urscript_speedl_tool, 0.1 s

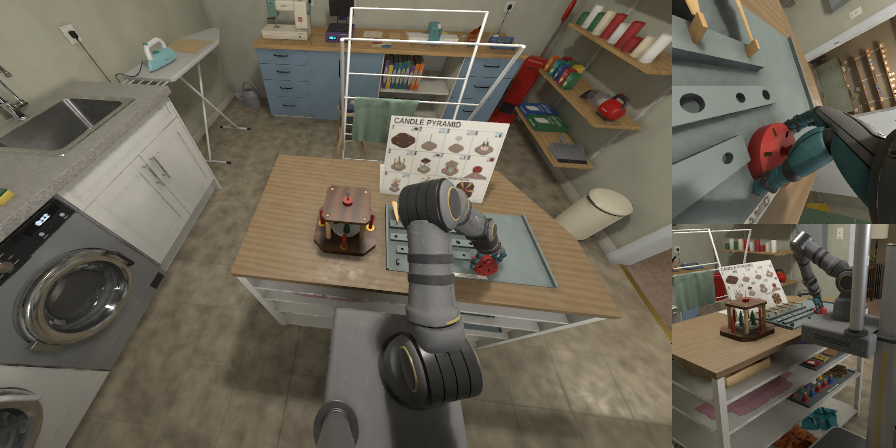R 499 687 330, 6 97 -25, 97 0 25, 76, tips 13 -6 104, 20 84 106, 6 80 105. Base. Camera 710, 0 81 58, 100 0 0

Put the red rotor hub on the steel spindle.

speedl(in_tool([-0.007, 0.002, -0.023, 0.00, 0.00, 0.00]), a=5)
rq_move(70)
set_thumb([0.000, 0.056, 0.001])
set_index([0.000, -0.023, 0.006])
set_middle([0.000, -0.031, -0.002])
set_base([0.000, 0.000, 0.00])
